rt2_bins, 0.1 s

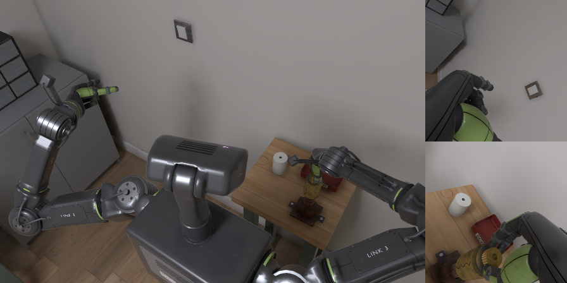R 460 -110 229, 1 -1 -100, 89 46 0, 22, tips 15 28 124, 24 64 125, 6 65 125, -10 42 57, -22 41 52. L 230 486 506, 96 -23 -18, -18 -95 27, 72, tips 15 12 123, 15 -105 124, 6 -43 74, -10 -40 66, -21 -39 60. Base. Camera -241 -273 1146, 52 42 -74, 57 -82 -7

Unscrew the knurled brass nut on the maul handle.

0 128 128 128 127 128 154 237 128 128 128 128 128 128 128 128 128 128 128 128 128 128 128 128 128 128 128 128 128 64 128 128 128 128 128 128 128 128 128 128 128 128 128 128 128 128 128 128
